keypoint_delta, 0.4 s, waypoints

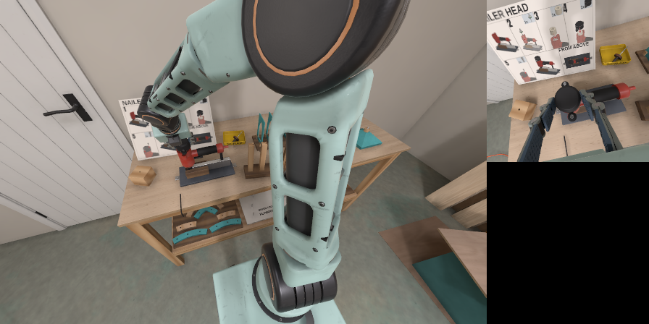R -241 407 494, -17 82 55, 95 0 31, 57. Base. Camera 619, 0 72 69, 100 0 0

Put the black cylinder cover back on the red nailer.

R500506500511499504489499497 B500500500
